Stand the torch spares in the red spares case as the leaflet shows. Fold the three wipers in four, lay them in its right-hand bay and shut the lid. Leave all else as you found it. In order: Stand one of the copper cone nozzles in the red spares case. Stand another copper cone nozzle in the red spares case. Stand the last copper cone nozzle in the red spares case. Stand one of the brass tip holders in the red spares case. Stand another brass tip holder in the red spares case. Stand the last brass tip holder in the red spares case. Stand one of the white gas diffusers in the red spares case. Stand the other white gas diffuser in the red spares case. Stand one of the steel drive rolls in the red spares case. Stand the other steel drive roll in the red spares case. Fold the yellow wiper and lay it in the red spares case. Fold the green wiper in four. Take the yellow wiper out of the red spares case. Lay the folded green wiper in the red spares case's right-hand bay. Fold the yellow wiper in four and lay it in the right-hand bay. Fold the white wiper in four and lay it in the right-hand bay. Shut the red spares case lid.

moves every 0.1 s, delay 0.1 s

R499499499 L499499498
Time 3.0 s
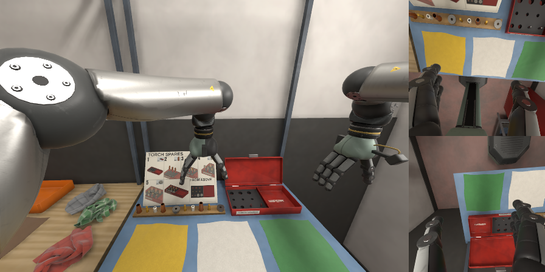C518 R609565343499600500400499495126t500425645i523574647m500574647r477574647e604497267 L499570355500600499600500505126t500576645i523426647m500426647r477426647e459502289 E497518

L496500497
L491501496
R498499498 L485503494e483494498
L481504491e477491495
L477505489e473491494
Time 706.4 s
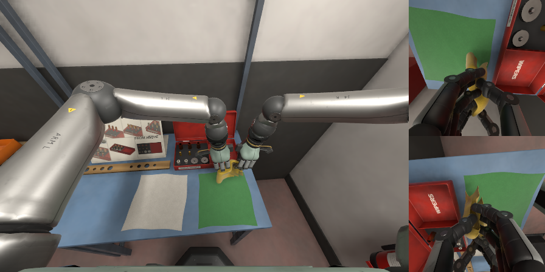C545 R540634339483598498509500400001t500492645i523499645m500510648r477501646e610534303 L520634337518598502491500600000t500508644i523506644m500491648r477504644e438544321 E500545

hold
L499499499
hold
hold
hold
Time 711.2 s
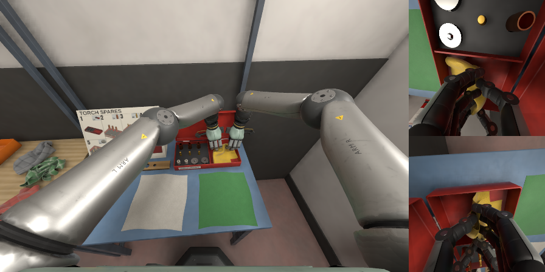C545 R536651381484598490510492401001t500492645i523499645m500510648r477501646e573550321 L516652379518598493491509599000t500508644i523506644m500491648r477504644e471560316 E500545

R499505507503501500500 L498504505503500500500
R499505506503500500500 L498504505503500500500
R499504505503500500500 L498505504503500500500
R499504505503500500500 L498504504503500500500
R499504505 L498504503503500500500e503507498
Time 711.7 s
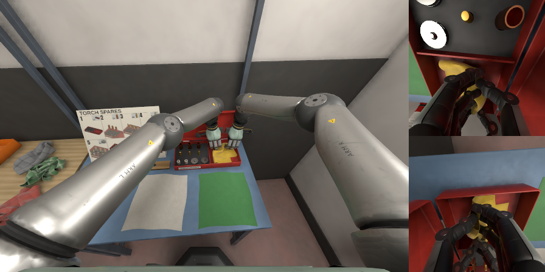C545 R536655385484599495509497400001t500492645i523499645m500510648r477501646e572552321 L516655384517598498491504600000t500508644i523506644m500491648r477504644e474563315 E500545

R499504504502500500500 L498504503503500500500e501505499
R499504504503500500500 L498504503503499500500e501505499
Le501504499
L498500498
hold
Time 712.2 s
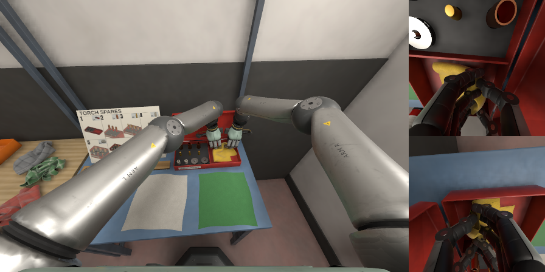C545 R536657388483599498509500400001t500492645i523499645m500510648r477501646e571554322 L516657386517599502490500600000t500508644i523506644m500491648r477504644e474564315 E500545

hold
hold
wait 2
L497498495
hold
hold
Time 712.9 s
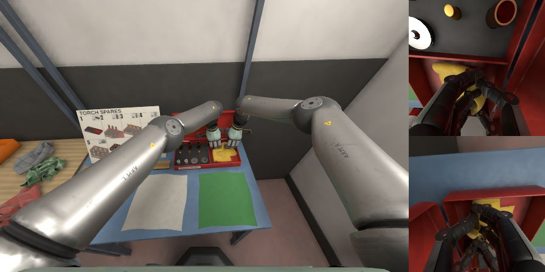C545 R536657388483599499509500400001t500492645i523499645m500510648r477501646e571554322 L515657386517598502490500600000t500508644i523506644m500491648r477504644e473564315 E500545

L498499496
hold
hold
R499499499501500501500 L497499497501501500500
R499499500502501501500t500507496i500503500m500491496r500499498 L497499498t500494497i500496501m500507496r500497501
R499498500502501501500t500499499i500510501m500499498r500507500 L498498499502500500500t500502499i500487502m500500497r500488502
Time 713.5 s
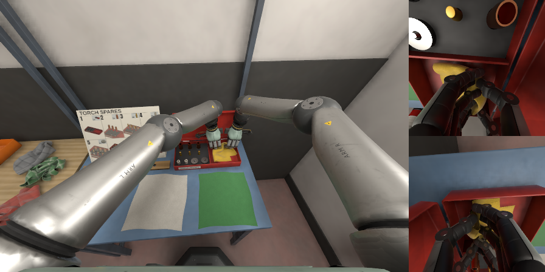C545 R536657388482598500509501400001t500492645i523499645m500510648r477501646e572554321 L515657386517598503491499600000t500508644i523506644m500491648r477504644e472563315 E500545

R499498500503500501500t500491500i500517502m500506498r500515500 L499498499503500500500t500510501i500484502m500493498r500483502
R500498501503500500500t500489501i500516502m500508499r500516501 L498498499503500500500t500512501i500483502m500492499r500483502
R499497501503500500500t500489501m500509500 L498497499503500501500t500511501i500485501m500491500r500486501
R499496502503500500500m500505500 L497497500503500501500t500506501i500490501m500495501r500492501
R499497501503500500500t500497500r500502500 L497496500503500500500m500498500
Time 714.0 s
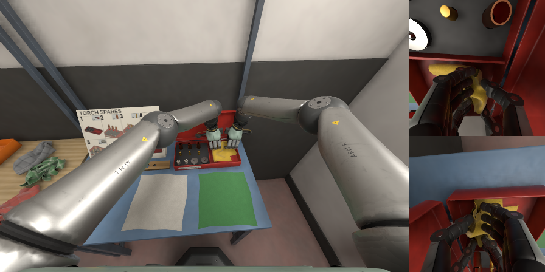C545 R536656390482598505509506401018t500482645i523517647m500517647r477517647e576553321 L515656387516598508491494599018t500518645i523486646m500483646r477485646e469561317 E500545

R499496501503500500500 L498496500503500500500
R499495501503500500500 L498495501503500500500
R499494502504500500500 L499494501503500500500
R499494502504500501500 L498494501504500500500
R499494501 L498494500503500500500
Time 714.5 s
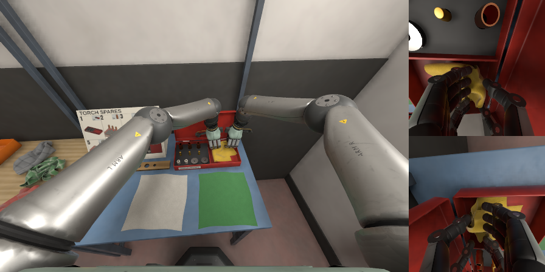C545 R536654391481598511509513401020t500480645i523518647m500518646r477518647e579551320 L515654389516598513491488599020t500520645i523482646m500482646r477482647e465558318 E500545

R499494500502500500500 L498494500502500500500
R498494500503500500500 L499495499502500500500
R499495500 L498495499503500500500
R500494500502500500500 L498494500
R499494500502500500500 L498493500502500500500
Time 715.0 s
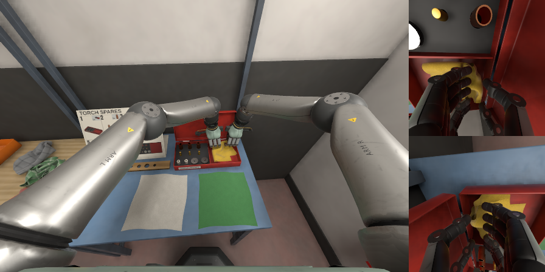C545 R536651393481597515509516402020t500480645i523518647m500518646r477518647e581550319 L515652390515597518491483598020t500520645i523482646m500482646r477482647e462556319 E500545

R499494500502500500500 L499494499
R499494500 L499495499501500500500
R499495500501500500500 L499495499501500500500
R499495500501500500500 L499495499501500500500
R499495499501500500500 L498495499501500500500
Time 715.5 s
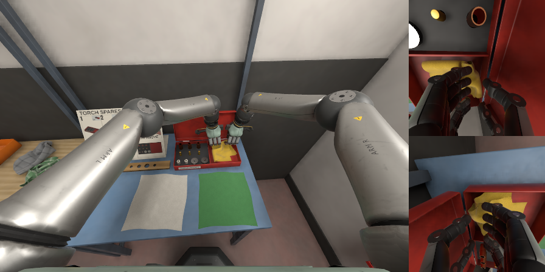C545 R536649393481597517509519402020t500480645i523518647m500518646r477518647e583548319 L515649391515597520491481598020t500520645i523482646m500482646r477482647e461554319 E500545

R500495499501500500500 L498495499501500500500
R500496499 L498496498501500500500
R499496498 L499496498
hold
hold
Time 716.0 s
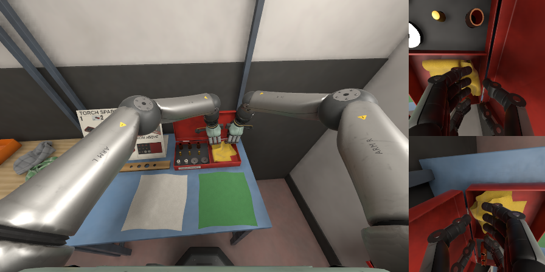C545 R536647393480596518509520402020t500480645i523518647m500518646r477518647e584547319 L515647391515597521492480598020t500520645i523482646m500482646r477482647e460553320 E500545

hold
hold
hold
L499499499
hold
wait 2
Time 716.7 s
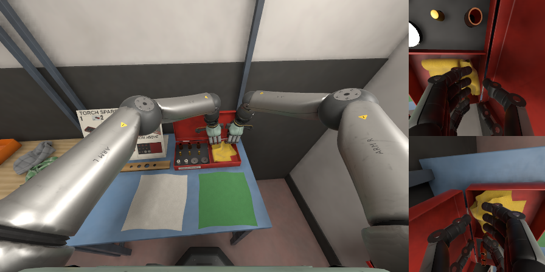C545 R536647393480596518509520402020t500480645i523518647m500518646r477518647e584547319 L515647392515597521492480598020t500520645i523482646m500482646r477482647e460553320 E500545

R500494497501500500500 L499495497
R500489496 L499491495501499499500
R500487495501500499500 L498488493
R500487493 L497487492
R501486492 L497486492e496489500
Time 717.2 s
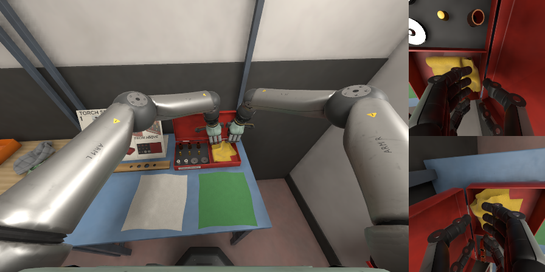C545 R536642392481596519509521403020t500480645i523518647m500518646r477518647e587544317 L515643390516596522491479597020t500520645i523482646m500482646r477482647e456549320 E500545

R502486491 L498486491
R502486489 L498486489
R503487488 L497487487
R503487487499500500500 L497487486499500500500
R504488486498500499500 L496489486498500501500
